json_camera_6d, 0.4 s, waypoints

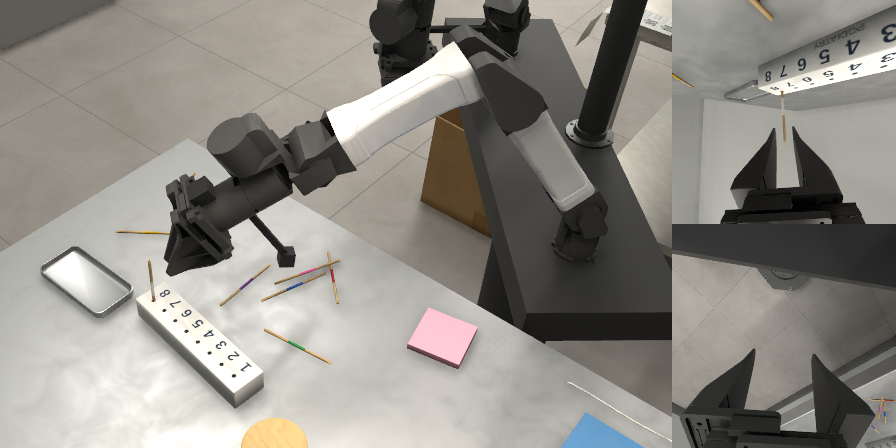R 157 -220 1394, -8 73 68, 9 68 -73, 75. L -217 53 1083, -86 48 16, 25 69 -68, 22. Camera 885, 4 -73 -68
{"right": {"position": [0.157, -0.220, 1.394], "rotation": [0.993, -0.003, 0.114, 0.086, 0.680, -0.728], "gripper": 0.075}, "left": {"position": [-0.217, 0.053, 1.083], "rotation": [0.434, 0.543, 0.719, 0.253, 0.692, -0.676], "gripper": 0.022}}

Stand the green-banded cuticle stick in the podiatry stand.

{"right": {"position": [0.157, -0.220, 1.394], "rotation": [0.993, -0.003, 0.114, 0.086, 0.680, -0.728], "gripper": 0.075}, "left": {"position": [-0.171, 0.073, 1.080], "rotation": [0.414, 0.166, 0.895, 0.443, 0.822, -0.358], "gripper": 0.022}}
